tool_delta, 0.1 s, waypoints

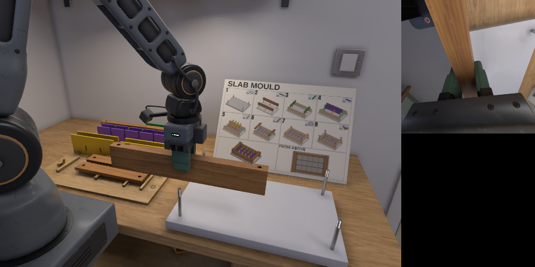R -34 302 543, 0 100 0, 29 0 96, 24. Base. Camera 463, 0 39 92, 100 -1 0

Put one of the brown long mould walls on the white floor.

R401485491500500500476 B500500500
